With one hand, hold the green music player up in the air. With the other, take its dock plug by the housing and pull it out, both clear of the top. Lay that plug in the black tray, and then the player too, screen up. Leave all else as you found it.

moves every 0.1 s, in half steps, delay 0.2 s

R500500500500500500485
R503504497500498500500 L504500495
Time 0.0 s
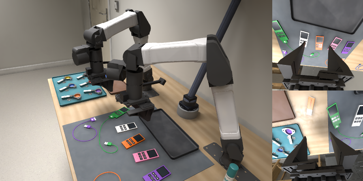C531 R468616450500600499546499411075 L510615400500600501547501412075

R511508491500494500500 L508498486
R524518482499488502500 L514498475
R538530469501482502500 L519498464
R549544460501476502500 L521500462
R553552453501472502500 L520500468
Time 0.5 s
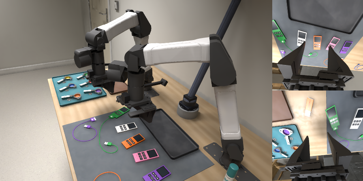C531 R472619446500600500553500415060 L512615395500600500547500412075

R553554455499472502500 L512500481
R547552459499474504500 L505500491
R535542473501480502500
R521530483501488502500
R510520493
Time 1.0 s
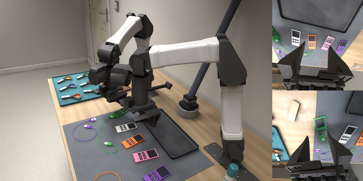C531 R483630437498600499569501428060 L515615391500600500547500412075

R503510497500498500500
hold
hold
hold
R501506498
R502514499
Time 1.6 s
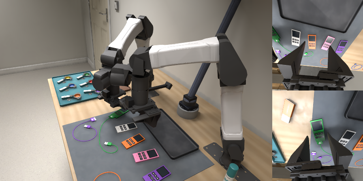C531 R484633436498600500571501430060 L515615391500600500547500412075

R504524499
R504530499
R504530499
R502524501
R500518500
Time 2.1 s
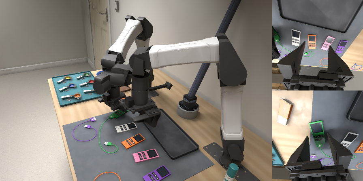C531 R485638435498600500571501430060 L515615391500600500547500412075

R500514500
hold
hold
hold
R500502500498500499468
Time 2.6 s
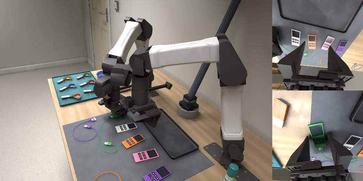C531 R485640435498600499571501430060 L515615391500600500547500412075

hold
R500500500500500500500
R500500500
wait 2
R500492500
R500484500498500499500
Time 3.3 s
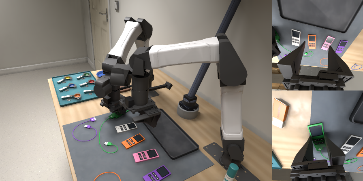C531 R485641435498600499571501430039 L515615391500600500547500412075

R503474497495502496500 L498498501503500503500
R506466493490502493500 L495498503509500505473
R507458490481504486500 L490494505516502509500
R511456484474504482500 L485492508524502511500
R512460481471506479500 L480486513531502515500
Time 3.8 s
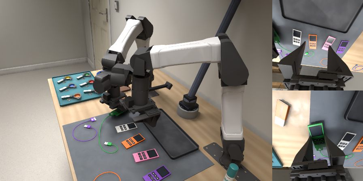C531 R486634434502600492570493429039 L514615391497600505547506412051

R512462481467506476500 L477484514536502519500
R512462481466506474500 L477482514538502519500
R512460479466506474500 L477482514538502519500
R512460479466508474500 L477482514540502520500
R513460477464508475500 L477482514540502522500
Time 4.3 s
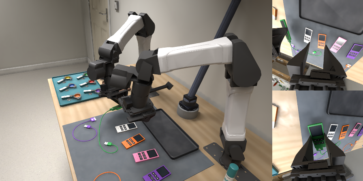C531 R489625430519592467562462431039 L509611394485593533543536417048

R512462479464506475500 L477482514540502520500
R512460479464506475500 L475480514538500519500
R512458479464508473500 L475480514540502520500
R512458479464508473500 L477480514540502522500
R510458480464508473500 L479480515540502520500
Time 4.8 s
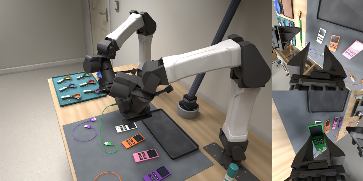C531 R491616425534573441547433443039 L503607398471574561534567434048

R510456480464506475500 L480478513538502519500
R510456480464506475500 L477476514538502519500
R510458478465506475500 L477476514540500520500
R510458478464508473500 L478476512540500520500
R510456480464508473500 L480478511540502520500
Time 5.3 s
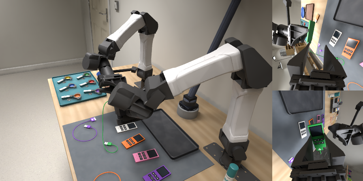C531 R493607420541546421529411463039 L498602401462546580521589459048

R511456482464506473500 L480478511540502520500
R511456482464504475500 L480478511538502519500
R510460486467504476500 L483480510534502518500
R511464491473504480500 L487482509531504515500
R510474495479502486500 L492488506524504511500
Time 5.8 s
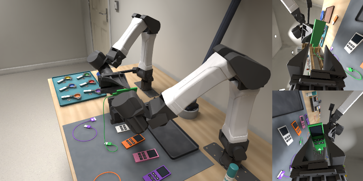C531 R495598415542513410508401489039 L492597404458512590505599489048

R507482498484500489500 L497492503515502506500
L501496502508502502500
R504496501 L502500501504502501500
hold
hold
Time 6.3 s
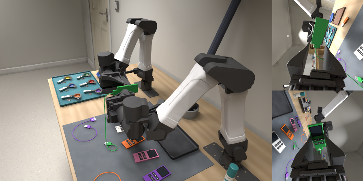C531 R496594414541500409500400500039 L491595404459499591500600501048

L491502502500500500500
L480502503499500502500
L465502507499500504500
L453502511498500506500
L455500518
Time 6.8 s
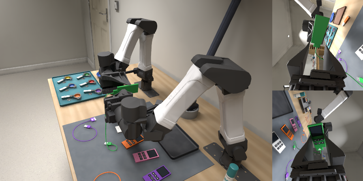C531 R496594414541500409500400500039 L488595405459499591498600501048

L464500523499498504500
L477500522
L485502516
hold
hold
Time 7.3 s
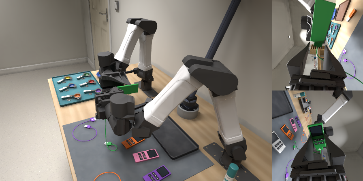C531 R496594414541500409500400500039 L480595410458498591495600500048

hold
L498502501500500500467
hold
hold
hold
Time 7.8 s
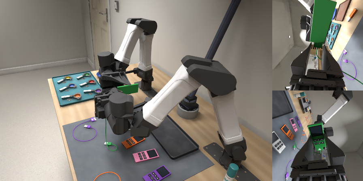C531 R496594414541500409500400500039 L480596410458498591495600500025

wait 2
R505500504500496500500 L494500498500498500500
R511498505 L491498495500496500500
R520498510500490500500 L481498493500492500500
R531500515500486500500 L472500488500488500500
R540502520500480500500 L459500484500482500500
R551502525500474500500 L446500478502474501500
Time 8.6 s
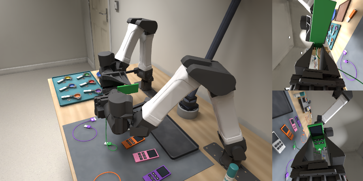C531 R497594414541500409500400500039 L480596410459498591495600500025

R558502531500468500500 L435498473502468501500
R561502534500466500500 L432496470502464501500
R542502527500478500500 L452496478500476500500
R534502520500484500500 L463498483500482500500
R527500514499488502500 L473500486500488500500
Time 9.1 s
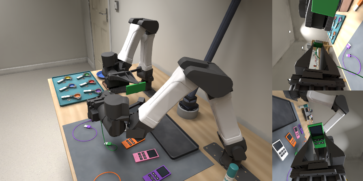C531 R506594419554500416499400500039 L470595405446498584495600500025

R518498509499492502500 L482500491502492501500
R511498505
hold
R502500501 L497500497500498500500
hold
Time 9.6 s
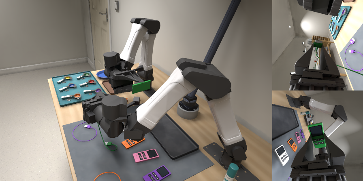C531 R510594420558500419500400500039 L466595403441497581495600500025

L498498499
R499502502501498502500 L498492499498500501500
R499506502503498505500 L498482499496500501500
R498510501505496510500 L498464499491502504500
R496512505511494513500 L498446499486504506500
R497514510513492518500 L502424501479506508500
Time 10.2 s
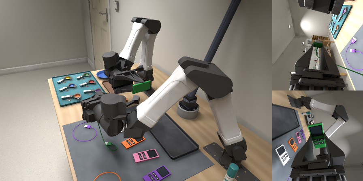C531 R510595421559504420503400498039 L466592403441499581495600497025

R498516514516490523500 L504404501474506509500
R497518518519488528500 L503392503471506513500
R497520518522486531500 L506386502469508514500
R497522518522486533500 L521394500467508513500
R493522517522488533500 L539406501465508513500
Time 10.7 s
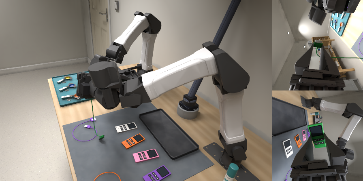C531 R509599424563527427523404484039 L466570404445511583485596477025

R491522518522488533500 L560428501465510513500
R491522518522488531500 L575446499465510515500
R491522518524486532500 L594466498465510515500
R491524516524486532500 L611482497465508515500
R489524516522488533500 L621494498465508515500
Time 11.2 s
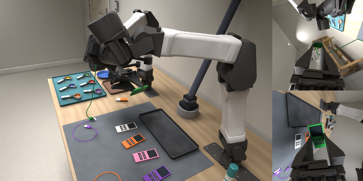C531 R507605428558556442550418471039 L481554403449529581472584453025

R489522518522488533500 L626502497465508515500
R489522518524488534500 L630504498463510514500
R489522518524486534500 L630506498463510514500
R491522518522486531500 L626504497465508515500
R491522518522486531500 L626506495463508514500
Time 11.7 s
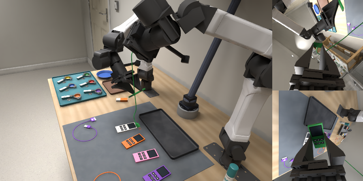C531 R505610432545580460573442464039 L510554402450546574459563434025

R491522518524488534500 L612518493464510510500
R489522518524488534500 L598534493463512504500
R489522518524488534500 L580554490463512500500
R491522518522486531500 L560572486464512494500
R491520518520488531500 L540592483463512489500
